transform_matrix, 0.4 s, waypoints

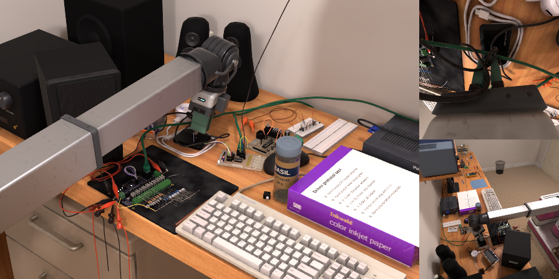R -23 -1092 806, 14 19 -97, 31 -94 -14, 10. Camera -924 -2 1661, 53 -66 -53, -78 -63 1
matrix: 0.940 0.309 0.141 -0.023 0.281 -0.941 0.188 -1.092 0.191 -0.137 -0.972 0.806; gripper: 0.010

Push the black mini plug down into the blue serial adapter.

matrix: 0.914 0.328 0.239 -0.025 0.293 -0.941 0.170 -1.092 0.281 -0.085 -0.956 0.802; gripper: 0.001
